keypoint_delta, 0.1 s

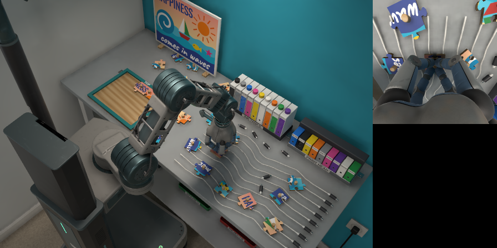R 139 1242 894, 0 100 0, 100 0 4, 6, tips 0 -13 157, 13 0 157, 0 13 157, -13 0 157. Base. Camera 1270, 0 77 63, 100 -1 0

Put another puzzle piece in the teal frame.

R500497500506500500494500500t500509495i486500492m500485492r515500491 B500500500
